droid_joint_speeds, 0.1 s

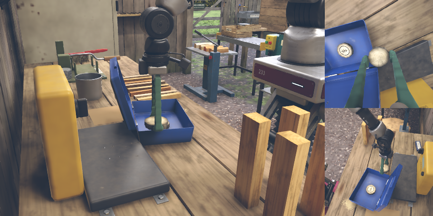R joints -14 51 -13 90 17 39 7, 616 56 93, 0 0 -100, 25 97 0, 65. Torso joints 319. Camera 894 747 428, -37 -85 -37, -92 39 0

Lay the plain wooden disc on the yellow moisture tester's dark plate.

[-0.31, 0.37, -0.19, -0.84, 0.13, 0.51, 0.28, 0.41, -0.004]
